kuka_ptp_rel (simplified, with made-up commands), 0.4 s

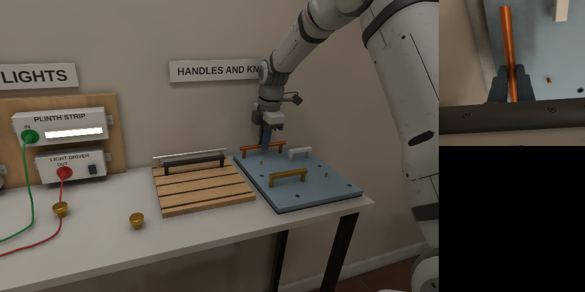R joints 25 38 89 0 50 -97, 612 -257 56, 6 -2 -100, -95 31 -6, 11. Torso joints 464. Camera 96 317 412, 71 -55 -43, -60 -80 3

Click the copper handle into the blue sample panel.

PTP_REL {A1 0.01, A2 0.14, A3 -0.14, A4 0.02, A5 0.00, A6 -0.01}
GRIP(21.7)
